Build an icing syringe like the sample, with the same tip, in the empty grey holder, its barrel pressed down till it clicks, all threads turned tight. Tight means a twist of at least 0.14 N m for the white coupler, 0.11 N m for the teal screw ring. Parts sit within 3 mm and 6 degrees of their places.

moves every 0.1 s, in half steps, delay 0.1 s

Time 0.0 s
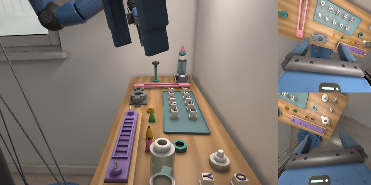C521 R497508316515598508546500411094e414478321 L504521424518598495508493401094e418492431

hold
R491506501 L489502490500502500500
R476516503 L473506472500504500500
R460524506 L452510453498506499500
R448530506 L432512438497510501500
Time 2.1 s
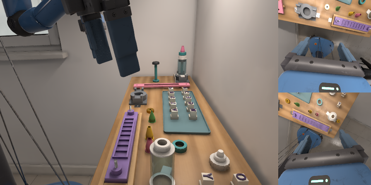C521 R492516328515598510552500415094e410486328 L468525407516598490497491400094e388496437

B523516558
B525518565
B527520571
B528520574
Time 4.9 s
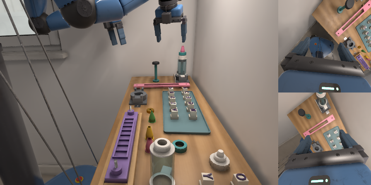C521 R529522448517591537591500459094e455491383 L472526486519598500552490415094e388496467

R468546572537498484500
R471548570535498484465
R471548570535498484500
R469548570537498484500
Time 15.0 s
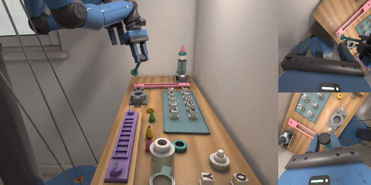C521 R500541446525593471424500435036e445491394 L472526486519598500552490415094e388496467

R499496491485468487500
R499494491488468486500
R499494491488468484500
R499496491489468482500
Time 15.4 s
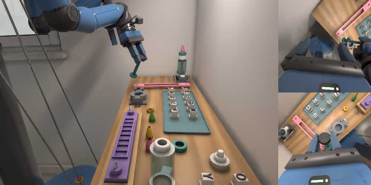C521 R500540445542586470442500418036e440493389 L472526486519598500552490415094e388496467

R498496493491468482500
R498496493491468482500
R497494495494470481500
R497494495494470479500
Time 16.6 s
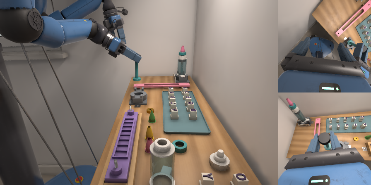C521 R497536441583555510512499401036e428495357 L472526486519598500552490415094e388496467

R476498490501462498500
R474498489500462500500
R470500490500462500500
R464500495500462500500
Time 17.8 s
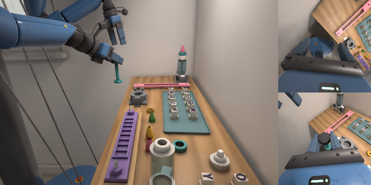C521 R472538444550553568581500441036e419488331 L472525486519598500552490415094e388496467

R494502506
hold
hold
R514500490500506500500
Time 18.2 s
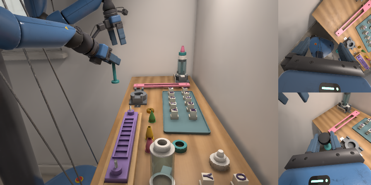C521 R470539446549553570582500443036e419488331 L472525486519598500552490415094e388496467

R532500479500514500500
R548500467500522500500
R560502458500528500500
R568504453500532500500
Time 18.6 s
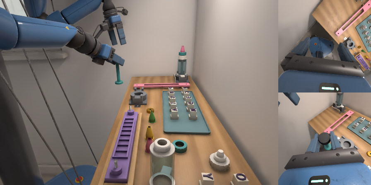C521 R478539441556553563575500433036e415488332 L472525486519598500552490415094e388496467

R568506453500532500500
R563510455500530500500
R555514461500528500500
R538516472500522500500
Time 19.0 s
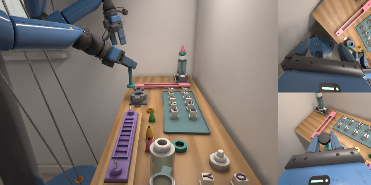C521 R492541430569553549558501418036e411489337 L472525486519598500552490415094e388496467

R525516483498516499500
R511514491
R503512497500502500500
R498516499
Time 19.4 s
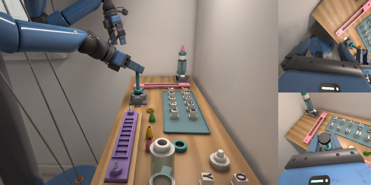C521 R497545427574553542549500413036e412490339 L472526486519598500552490415094e388496467

R498518499
R498512499
R500504500
hold
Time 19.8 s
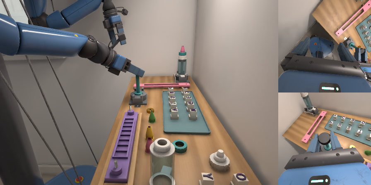C521 R497548427574553542549500413036e412490340 L472525486519598500552490415094e388496467

hold
R500512500
R498522499
R500520500
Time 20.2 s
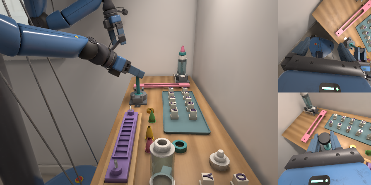C521 R497550427574553542549500413036e413490340 L472525486519598500552490415094e388496467

R500514500500500500521
hold
hold
hold
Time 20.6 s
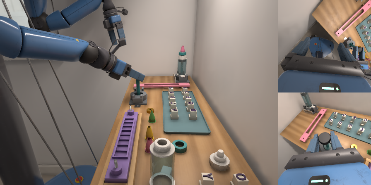C521 R497552427574553542549500413053e413491341 L472525486519598500552490415094e388496467

hold
hold
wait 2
R489482488500502500500
R480462472500504500503
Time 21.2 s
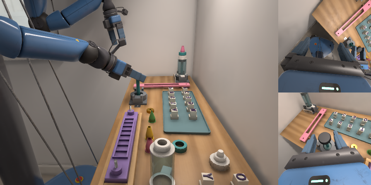C521 R497552427574553542549500413057e412490339 L472526486519598500552490415094e388496467

R479450443500510500500
R485448417500518500506
R496458402499526502500
R506470397499534502504
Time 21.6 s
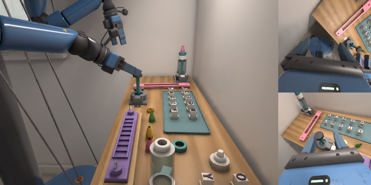C521 R493541413577554534540500408063e404483329 L472525486519598500552490415094e388496467

R512480403499536502500
R516488413499538502500
R517494421499540502500
R516496425499540502500
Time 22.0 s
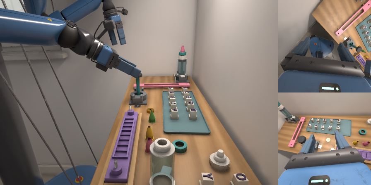C521 R495538392582556512514501401066e395480329 L472525486519598500552490415094e388496467

R516496430499538502500
R515498433499538502500
R512500437499538504500
R511502439499538504500
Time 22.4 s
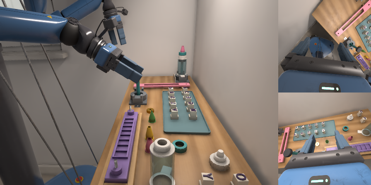C521 R498537377581557488485501401066e392481336 L472525486519598500552490415094e388496467

R512502443499538502500
R512502445501538503500
R511502447501538503500
R510504449499538502500
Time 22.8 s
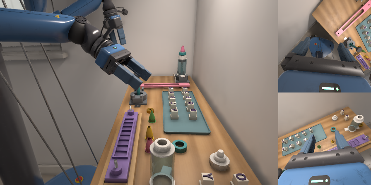C521 R501538364573559466457501410066e392485344 L472525486519598500552490415094e388496467

R510504451499538502500
R507504452501538503500
R507506454501536503500
R508506454501536503500
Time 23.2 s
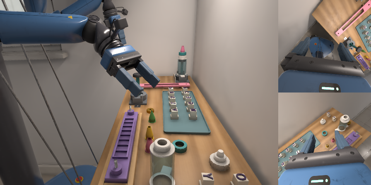C521 R503539353559561447433500426066e397489352 L472525486519598500552490415094e388496467

R508504456501538503500
R505506458502538501500
R507506460502538501500
R507506460501538503500
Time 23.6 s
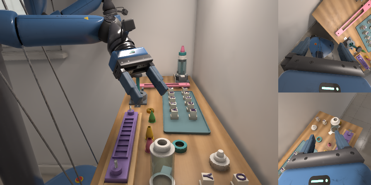C521 R504540343541562433415500448066e406493360 L472525486519598500552490415094e388496467

R506508462501538503500
R505508464502536501500
R505508466504536501500
R505510466504538501500
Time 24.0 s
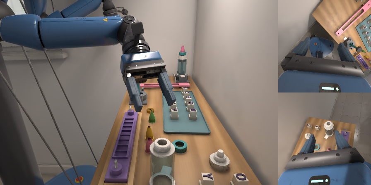C521 R506542335520564426404500474066e417495365 L472525486519598500552490415094e388496467

R505512466502538501500
R504512470502534501500
R503514478503528499500
R503516484501520498500
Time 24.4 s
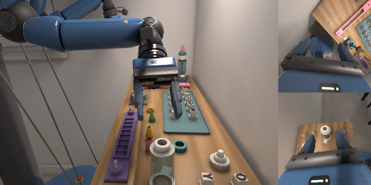C521 R507545328499565424400500501066e429496367 L472525486519598500552490415094e388496467

R501510492500510500500
hold
hold
hold
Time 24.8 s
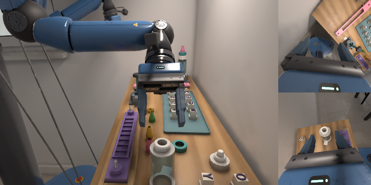C521 R507547326494566425400500508066e431496367 L472525486519598500552490415094e388496467

hold
R499518489
R498538474
R498554461
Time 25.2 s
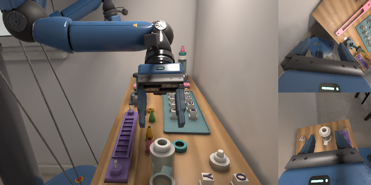C521 R507550325494566425400500508066e432496367 L472526486519598500552490415094e388496467

R498564455
R498558461
R497544470
R499530479
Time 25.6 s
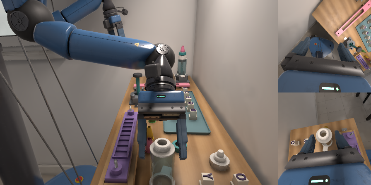C521 R506562316494565425400500508066e435496366 L472525486519598500552490415094e388496467

R498520487500500500471
R498510493
hold
R500500500
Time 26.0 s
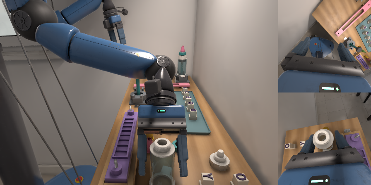C521 R506566313494565425400500508052e437496366 L472525486519598500552490415094e388496467

hold
hold
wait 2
R498492506502508501500
R494482511503518499500
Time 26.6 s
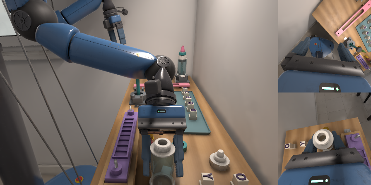C521 R506566313492566425401500510049e437496366 L472525486519598500552490415094e388496467

R494478517507526498500
R493480523511532499500
R493486523516532497500
R495490522519530494500
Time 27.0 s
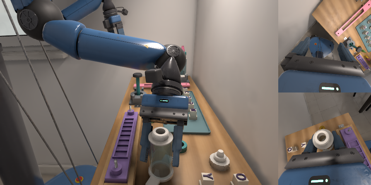C521 R504562318478572434405500531049e441495365 L472526486519598500552490415094e388496467

R495492522520530492500
R496494520520530492500
R496496518520528490500
R498496518521528486500
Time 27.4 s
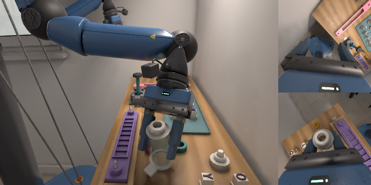C521 R504560322471582452415500552049e444495364 L472525486519598500552490415094e388496467

R498496518521528486500
R498496518521526486500
R500496519520526483500
R501496517518526483500
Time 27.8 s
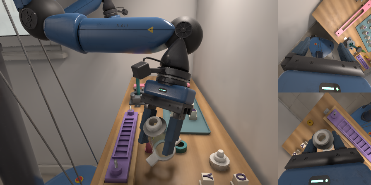C521 R503560327473592472427500569049e442495363 L472526486519598500552490415094e388496467

R501496517516526482500
R501496517517526480500
R503496516517526480500
R503494516515526480500
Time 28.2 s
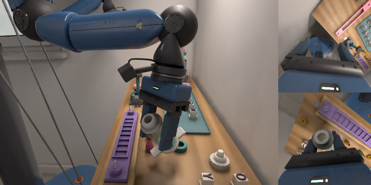C521 R504559330483598489442499582049e439496364 L472525486519598500552490415094e388496467

R503494518513528479500
R502494520511528478500
R501490523508530482500
R500488527504532487500
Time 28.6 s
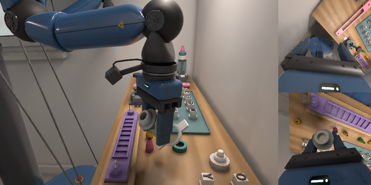C521 R504557335497600499462500592049e432496366 L472525486519598500552490415094e388496467

R497486535502534494500
R496484539503536499500
R497484541502536501500
R495484542500536500500
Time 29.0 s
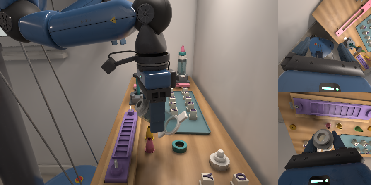C521 R504554343500600500488500599050e428496367 L472525486519598500552490415094e388496467

R494484544500536500500
R495484542500534500500
R496490526502522501500
hold
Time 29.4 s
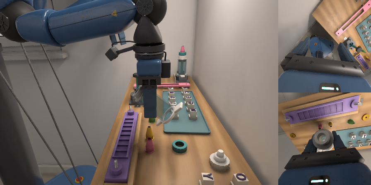C521 R503551351500600500511500599050e425496368 L472525486519598500552490415094e388496467

hold
hold
R497492522498516499500
R494484544498532499500
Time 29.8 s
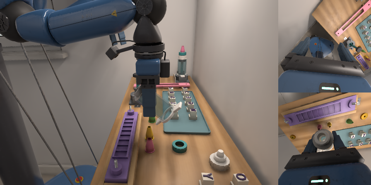C521 R503551353500600500517500599050e424496368 L472525485519598500552490415094e388496467

R493480554500536500500
R494480559502536501500
R492482563502536501500
R491480566502536501500
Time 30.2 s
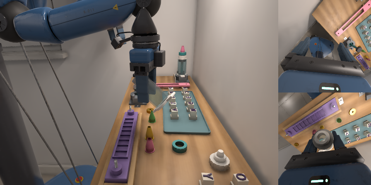C521 R501546366500600500543500590050e422496367 L472525486519598500552490415094e388496467

R491480566503536503500
R492482565506534508500
R492486552511532512500
R492490537517528518500
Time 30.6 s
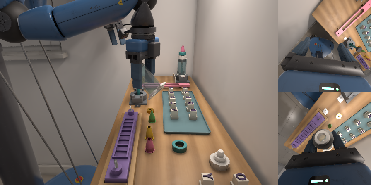C521 R499543380495600504565500576050e424496366 L472525486519598500552490415094e388496467

R494492532521526519500
R495492530522526518500
R495490530522524516500
R495490530523524514500
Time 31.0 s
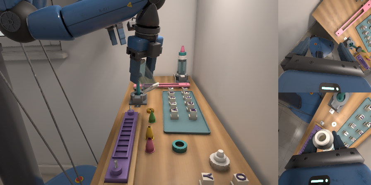C521 R498541387484596523579498562050e428496367 L472526486519598500552490415094e388496467

R495492530523524514500
R495492530525524514500
R496490530525524514500
R498488531523524514500
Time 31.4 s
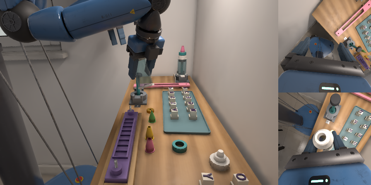C521 R497539393480588543589498545050e429496367 L472525486519598500552490415094e388496467

R497488535523524514500
R496488539525524512500
R497488543526524511500
R495486553527524509500
